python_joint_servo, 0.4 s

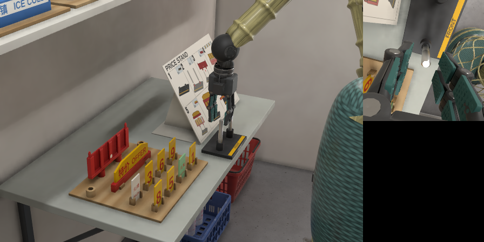R joints 159 21 23 128 -37 -46 131, 555 -147 138, 1 1 -100, -100 -7 -1, 40. Torso joints 501. Base. Camera -29 1239 866, 42 -79 -45, -88 -47 2
arm.servo_j([2.782, 0.359, 0.409, 2.226, -0.654, -0.805, 2.279])
arm.gripper.move(0.040)
torso.move(0.501)
base.move(0.000, 0.000, 0.000)

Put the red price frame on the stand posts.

arm.servo_j([2.713, 0.294, 0.498, 2.078, -0.588, -0.879, 2.275])
